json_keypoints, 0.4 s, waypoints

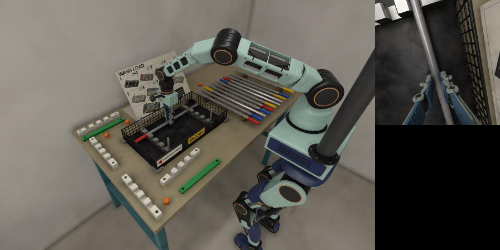R 614 225 33, 0 0 -100, 100 1 0, 16. Base. Camera -90 765 752, 55 -53 -65, -70 -71 -1
{"arm": {"points": [613.6, 225.2, 152.8, 595.6, 225.1, 32.8, 631.9, 225.4, 32.8]}, "base": [0.0, 0.0, 0.000]}

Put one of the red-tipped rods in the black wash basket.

{"arm": {"points": [613.9, 225.2, 152.8, 588.4, 225.4, 32.8, 639.8, 225.8, 32.9]}, "base": [-0.1, 0.0, 0.000]}
